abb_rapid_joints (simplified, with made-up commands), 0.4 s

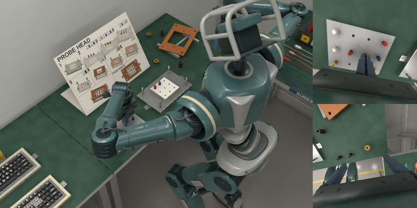R joints 61 88 -50 134 -83 98 -134, 301 -340 140, 1 0 -100, 0 -100 0, 110. L joints 104 66 -116 125 -92 76 -122, 362 271 49, -1 0 -100, 0 -100 0, 3. Torso joints 328. Base. Camera -385 871 1357, 43 -45 -78, -74 -68 -1
T_ROB_R: MoveAbsJ [60.9,88.2,-50.2,133.5,-83.3,97.9,-134.4], v10, fine, tool0;
T_ROB_R: g_MoveTo 110.0;
T_ROB_L: MoveAbsJ [104.1,66.3,-115.9,124.6,-92.4,76.3,-122.5], v10, fine, tool0;
T_ROB_L: g_MoveTo 3.2;
Set_torso [328.2];
Set_base [0.0,0.0,0.0];

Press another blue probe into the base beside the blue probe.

T_ROB_R: MoveAbsJ [60.9,88.3,-50.3,133.4,-83.3,97.8,-134.5], v10, fine, tool0;
T_ROB_L: MoveAbsJ [109.2,63.4,-110.3,125.2,-84.5,82.8,-119.9], v150, fine, tool0;
T_ROB_L: g_MoveTo 0.2;
Set_base [-0.2,0.1,0.0];
